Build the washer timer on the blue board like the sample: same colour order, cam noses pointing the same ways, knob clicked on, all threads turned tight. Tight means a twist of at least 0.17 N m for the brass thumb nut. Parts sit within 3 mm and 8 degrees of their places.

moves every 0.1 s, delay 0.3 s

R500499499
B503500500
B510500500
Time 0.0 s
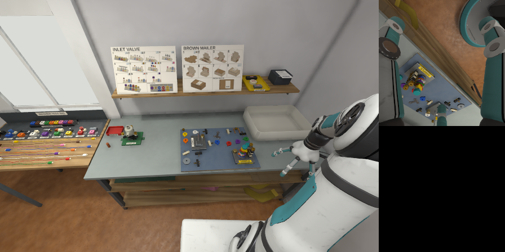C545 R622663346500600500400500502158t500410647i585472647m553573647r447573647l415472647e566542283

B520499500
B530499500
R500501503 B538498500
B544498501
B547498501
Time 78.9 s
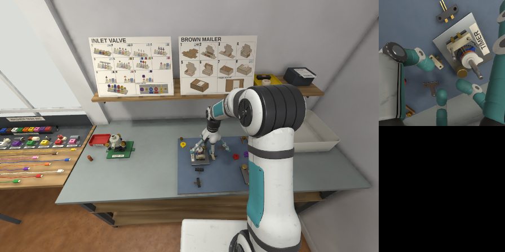C545 R533681385499600496490504599047t500468633i609464632m518526633r481526633l393465634e540552310

R559501508501495499500
R559503508502495499500
R558508508502494499500
R556514508501494499500
R551523507501495499500
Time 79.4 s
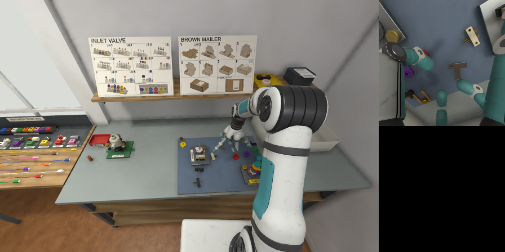C545 R561681389499600497481503598049t500468634i613463629m519526633r481526633l392465634e550554312

R546532506501496499500
R535540504501496499500
R523543503501497500500
R512536501501498500500
R504525500
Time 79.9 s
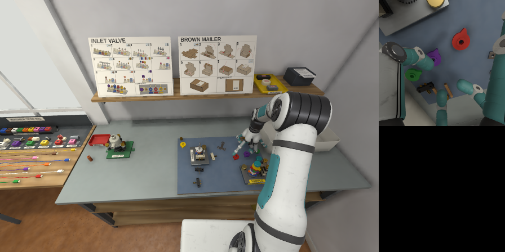C545 R589694394500600499472501596049t500468634i612463630m519526633r481526633l392465634e564563320

R500512499
R500503499501500499500
R500499499
hold
hold
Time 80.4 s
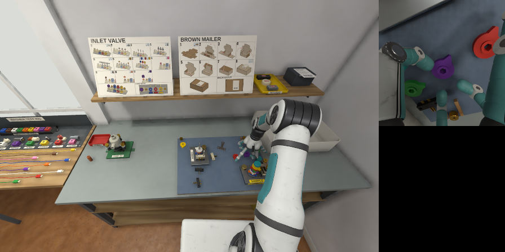C545 R593708394500600499469500595049t500468634i612463630m519526633r481526633l392465634e569574327

hold
hold
R499499499
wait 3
R500507499500499500500
R500514500
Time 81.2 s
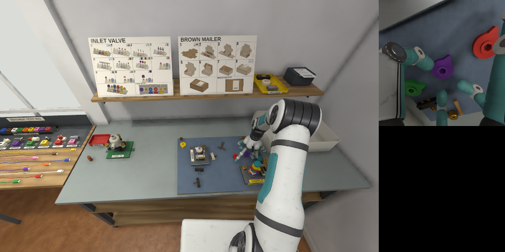C545 R593708394500600500469500595049t500468634i612463630m519526633r481526633l392465634e569573327

R500515500
R500512500
R500506499
hold
hold
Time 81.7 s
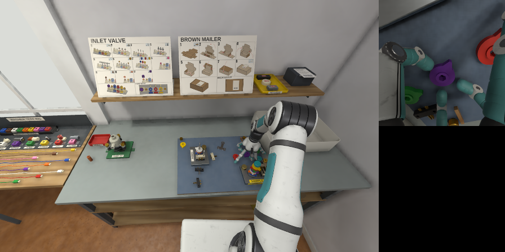C545 R593714395500600500468500595049t500468634i612463630m519526633r481526633l392465634e569577328

Rt500503499m498497499r502497499l495498495
Rt500505499m496495499r504494499
Rt500506499m495493499r506492499
Rt500507500m497496500r503496500
Rt500503500m497496500r503497500
Rt500503499m499499499r501499499l497499497
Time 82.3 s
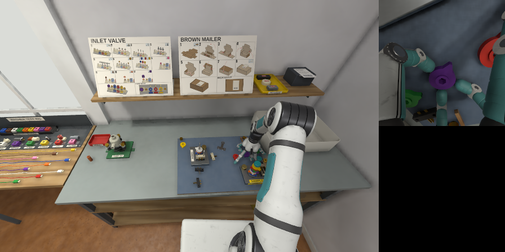C545 R593715395500600500468500595041t500471633i612463630m516523632r483523633l391465633e570578329

Rt500505496i497501503m498497497r502497497l499500500
Rt500506496i493502506l503501503
R500497499i493502506m497496497r503496497l506502505
R500491500i493502506l506502505
R500483500i494502505l506502505
R499475499i494502505
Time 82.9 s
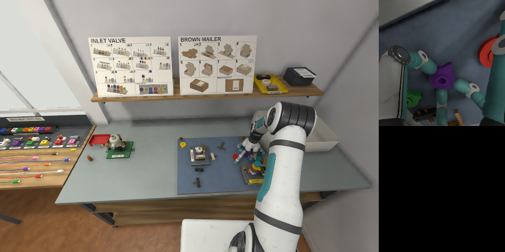C545 R593715395500600500468500595036t500475632i610464632m515521632r485521632l391465633e570578329

R495464499500501501500
R489452499500502501500
R480447499500503500500
R469450499500504500500l502501501
R458460499500505500500
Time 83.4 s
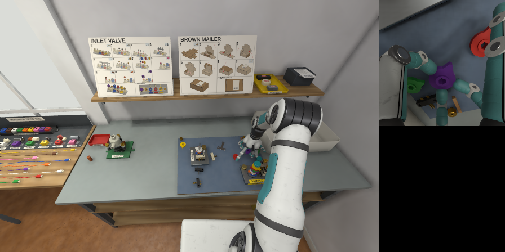C545 R592704395500600500469500595035t500475632i601467640m515521632r485521632l399467639e568571325

R450470499500505500500
R444480499499505500500l504501502
R442488499499506500500
R441493499500506501500l505501503
R441496498500505501500l505501503
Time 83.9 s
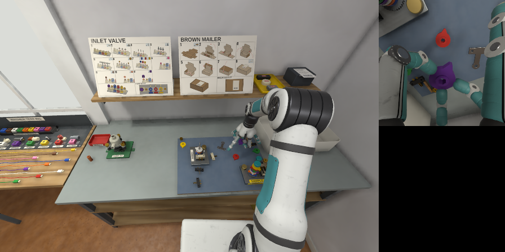C545 R571680395500600500477500597035t500475632i600467640m515521632r485521632l401468640e554556314

R441498499500505501500
R441500499500505501500
R442501499500504500500
R444502498500503500500
R454505498500503501500
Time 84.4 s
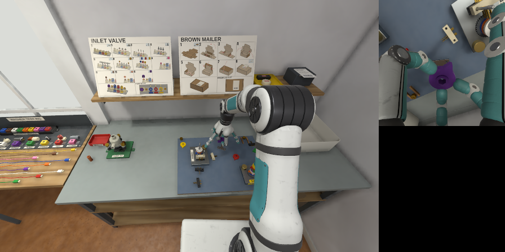C545 R539678395500600500488500599035t500475632i600467640m515521632r485521632l408470644e541554313

R470509499
R484508500
hold
hold
R501499498
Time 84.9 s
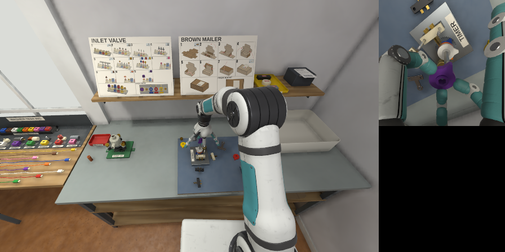C545 R515681394501600500493501600035t500475632i600467640m515521632r485521632l408470645e532557315

hold
R501499499
hold
R503499499
hold
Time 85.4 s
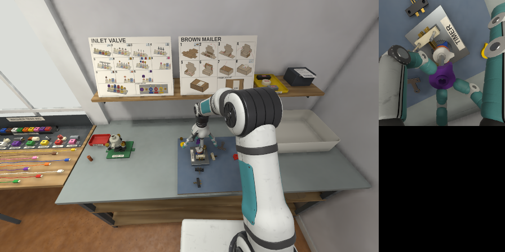C545 R514681394500600500493500600035t500475632i600467640m515521632r485521632l408470645e532557315

hold
hold
R501503499
R500506499
R500508499
R501507499m496496497r504497498
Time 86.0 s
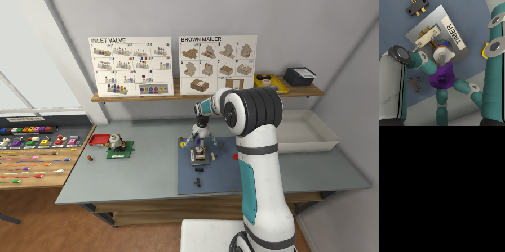C545 R514682394500600500493500600035t500475632i600467640m515521632r485521632l408470645e532557315

hold
hold
hold
hold
R501508499
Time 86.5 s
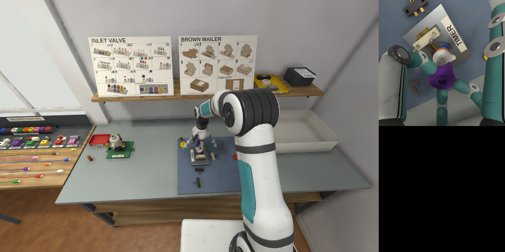C545 R514685394500600500493500600035t500475632i600467640m515521632r485521632l408470645e532559317

R501517499
R501523499
R501524499
R501521499
R501515499
R501508499
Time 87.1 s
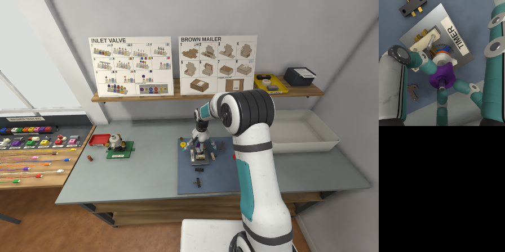C545 R514693394500600500493500600035t500475632i600467640m515521632r485521632l408470645e531563321

hold
hold
hold
Rt500503499m498498499r502498499
R501498499t500499500m500499500r500499500
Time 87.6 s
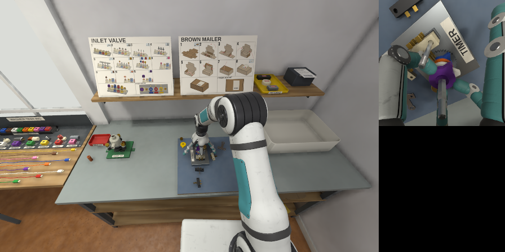C545 R514699394500600500493500600035t500475632i600467640m515521632r485521632l408470645e530565323

Rm500501500r500501500
R501496499m500501500r500501500
R501487499t500500499m501501499r499501499
R501475498t500499499m501501499r499501499
R502461497t500497500m501502500r498502500
R504454492500501500500i506498495l490497494
R512460478500502498500i509497492l485495490
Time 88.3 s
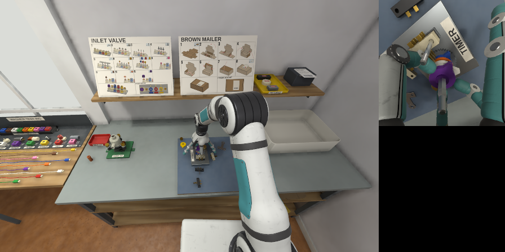C545 R514697394500600500493500600038t500473633i600467640m516523633r485522633l408470645e531564321

R520473462500504497500i510497491m501500500l485496490
R524486454501505496500i508497493m501500500l488496490
R526495452501505496500
R525505452501506496500i503499498
R524514454501506495500i502500499l496499496
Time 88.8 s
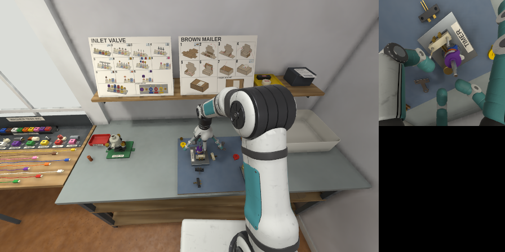C545 R519678385502600500496500600043t500470633i607465634m517524632r483524633l396466637e534551307

R520528461501506495500l493498494
R516539470501505496500
R510544480500505496500
R506544488500504497500l497499497
R503535494501502498500
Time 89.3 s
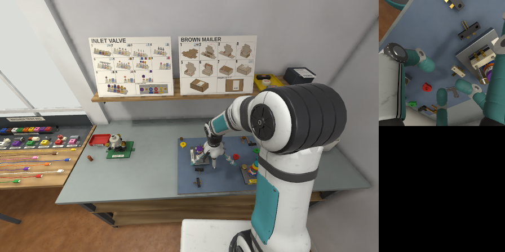C545 R531683362510599503507497600043t500470633i613463629m517524632r483524633l392465633e538544295

R502523497501501499500l499500499
R501511498
hold
hold
hold
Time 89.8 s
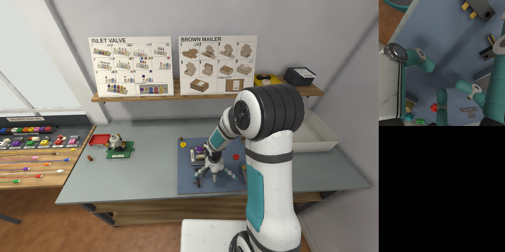C545 R534704356515599503512496599043t500470633i613464629m518524632r483524633l388464630e534552308

R501507500
R501514500500501500500
R501515499
R501511499
R501506499
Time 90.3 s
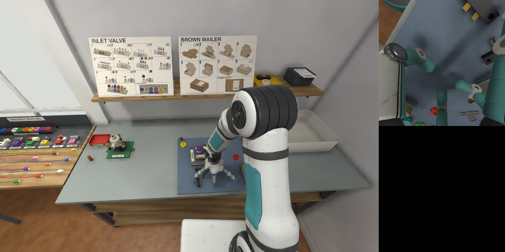C545 R534707356516599502513496599043t500470633i613464629m518524632r483524633l389464631e534554311

R502501499
R506500500
R510499500
R512499500
R513499500
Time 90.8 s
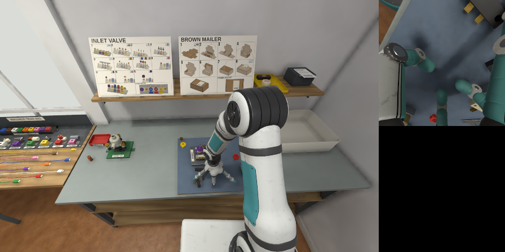C545 R535711356516599503513495599043t500470633i613464629m518524632r483524633l389464631e534556314

R513499501
R511499501
R507499500
hold
hold
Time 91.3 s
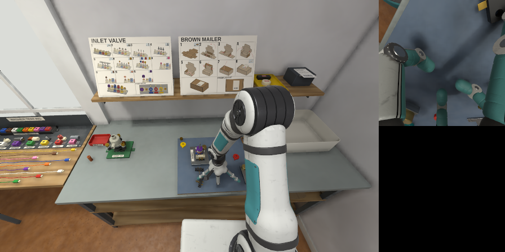C545 R541711357515599502513496599043t500470633i613464629m518524632r483524633l389464631e537556314

hold
hold
R499491498500496500500t500503500m499499500r501499500
R495483497499491501500t500502500r500499500
R485482493497481502500t500503499i499500501m498498499r502498499l500500499
R477488489495471503500t500501500i500500499m499499500r501499500l499500498
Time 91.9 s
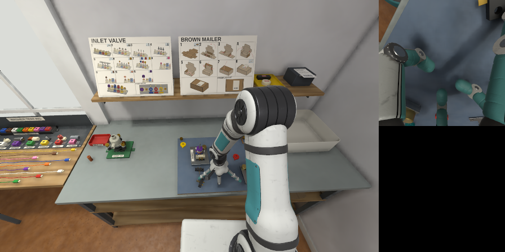C545 R542711357516599503513495599043t500470633i613464629m518524632r483524633l389464631e537556314

R474493488495464504500
R473497488495461505500t500502499i499500500m499498499r501498499l498499498
R474499488496459505500t500501500i502499498m500499500r500499500l496499496
R475500488496460505500
R475502488497463504500t500502499i502499498m499498499r502498499l498499498
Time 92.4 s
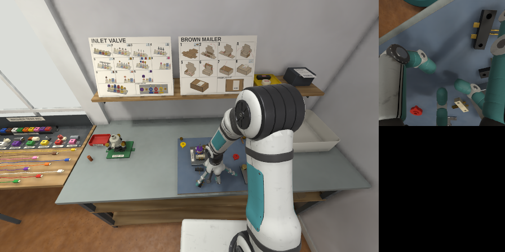C545 R531704353510600502465501594039t500473632i610464632m516523632r484522632l391465633e534550306

R475504489498467504500t500500501i503499497m500500501r501500500l496498496
R482507491499476503500i504499496m499500501l498499498
R489508494500485502500t500499501i504499496m500500501l496499496
R496505497500493502500r499500501
R499501499500498501500i504499496
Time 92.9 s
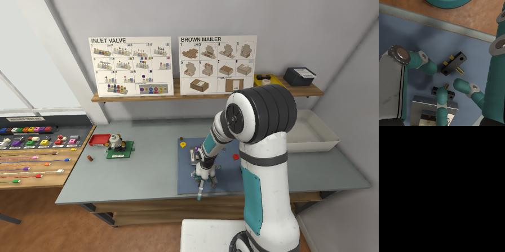C545 R517705347502600500414501551035t500475632i609464633m516521632r485521632l391464633e529551306

R501499499i503499498
hold
R501501499i502499498
R501507500
R501514500500501501500
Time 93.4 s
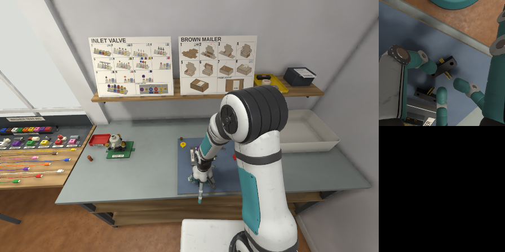C545 R514708346500600500410500543036t500474633i611464631m515521633r484521633l391465633e528552307

R501515499
R501512499
R501506498
hold
hold
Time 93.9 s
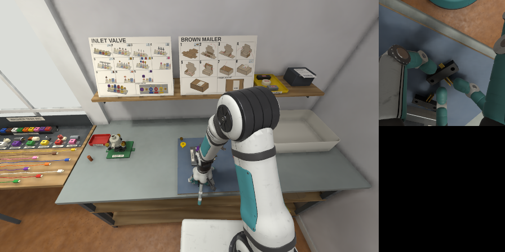C545 R514713346500600500410500544036t500474633i613463629m515521633r484521633l391465633e527555311

hold
Rt500502500m499499500r501498500
Rt500505500m497496500r503496500
Rt500509500m495493500r505493500
Rt500510500m493491500r507491500
Rt500501499m499499499r501499499
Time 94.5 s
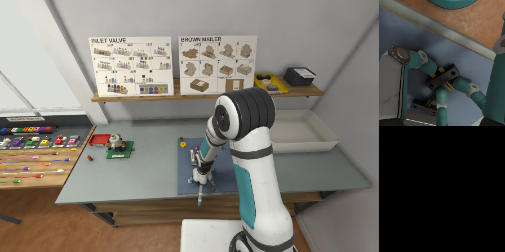C545 R514714346500600500410500544036t500475633i613463629m515521633r485521633l391465633e527556312

Rt500502498i499501501m498497498r502497498l497499497
Rt500503496i496502504m498497496r503497496l501500500
Rt500505497i494502506m497496497r503496497l504501503
Ri494502505l505502504
R500494499t500503499i494502505l504501503
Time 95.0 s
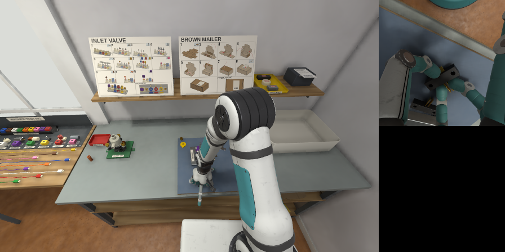C545 R514714346500600500410500544020t500482632i612463630m511515632r489515632l391465633e527556312

R500487499i494502505
R501478500500503500500i494502505l501500501
R501470502500507500500i494502504
R501461507500516500500i497501502
R501455514500525500500
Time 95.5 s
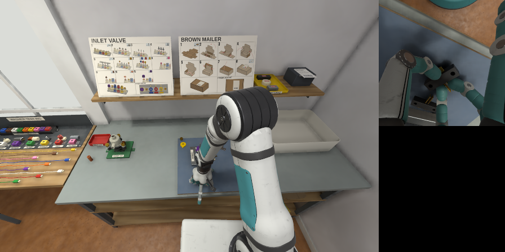C545 R514711346500600500410500544017t500484631i604467637m510514632r490514632l401468640e528553308

R502458523500530500500i497501502
R502465531499533500500
R501473538499534500500
R501480543500534500500
R502487545500531500500
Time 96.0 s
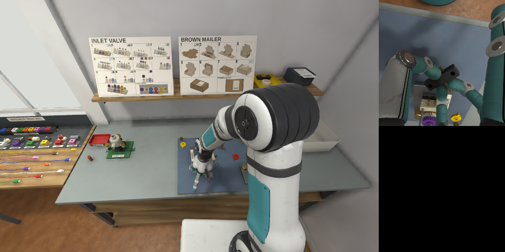C545 R514692352500600501430499572017t500484631i599468641m510514632r490514632l400467640e533545297

R502491544500527500500
R502495536501519500500
R502497525501512500500
R502498512
R501499503
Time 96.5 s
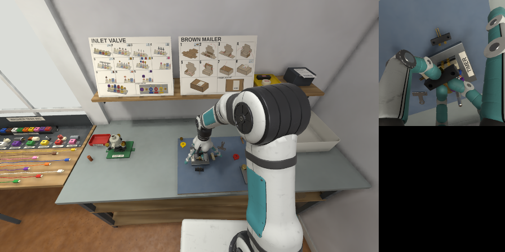C545 R515682375500600499482501598017t500484631i596469642m510514632r490514632l400467640e533549304

hold
hold
hold
R500503498498500500500
R500507498495499500500
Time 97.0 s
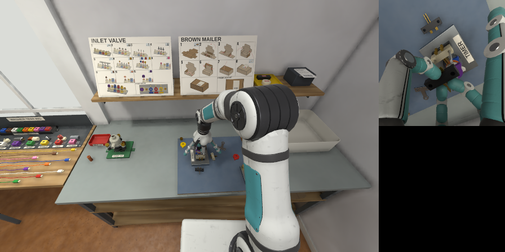C545 R515682382500600500493500600017t500484631i596469642m510514632r490514632l400467640e533552308

R500509499496499500500
R501508500
R501504499
hold
hold
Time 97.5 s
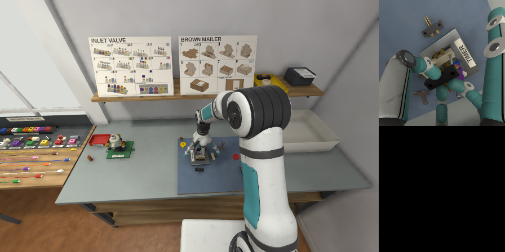C545 R515685382500600495492505600017t500484631i596469642m510514632r490514632l400467640e532554311

hold
R501507499
R501515499
R501520499
R501521499
R501518499
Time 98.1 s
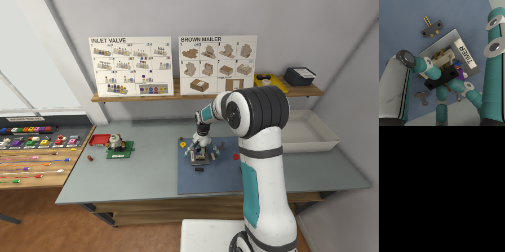C545 R515687382500600495492505600017t500484631i596469642m510514632r490514632l400467640e532555312

R501513499
R501506499
hold
hold
Rt500502499m498497499
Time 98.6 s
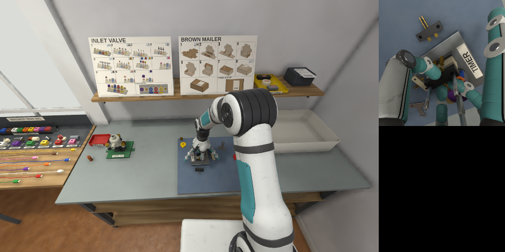C545 R515697382500600495492505600017t500484631i596469642m510514632r490514632l400467640e531560317

R501498499t500501499m499499499r501499499
Rt500499500m500501500r500501500
R501496499m501501500
R501486499t500499500r499501500
R502475499t500499500m501501500r499501500
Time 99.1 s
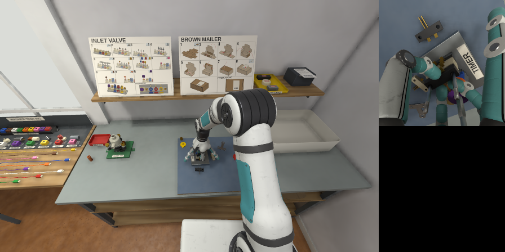C545 R515697382500600495492505600018t500484631i596469642m510514632r490514632l400467640e531560317

R510465501500499500500t500497500m502503500r498503500
R521463503500498501500t500496500i505498496l496499497
R538473507500496502500t500496501i509497494l493498495
R551488509500494503500i513496490
R557496511500492503500l494498495
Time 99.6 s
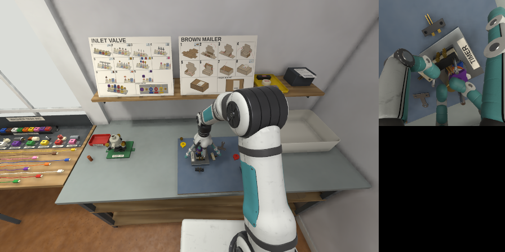C545 R518686382500600495491505599023t500481631i596469642m512516632r488516632l400467640e533555313

R557499511501491503500i508497493
R556500511501491504500
R556501510501490504500i503499497l496499497
R557504510502490503500
R556508510502490503500i501500499l496499496
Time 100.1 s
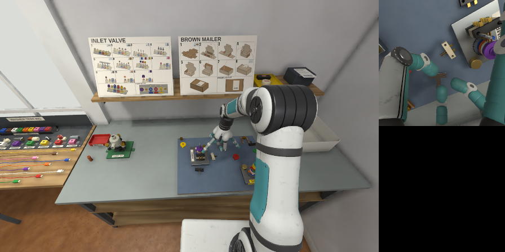C545 R547681388493600496476503597028t500478632i611464631m513518632r487518632l393465634e547554312

R553516510502491503500l496499496
R548524509502492503500l497499497
R538533507501492503500
R527538505501494502500
R515534502502496501500
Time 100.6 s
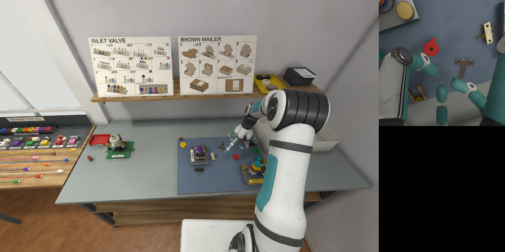C545 R573687394488599497460498592028t500478632i612464629m513518632r487518632l388464630e559560318

R506524500
R501511499501499500500
R499503499
hold
hold
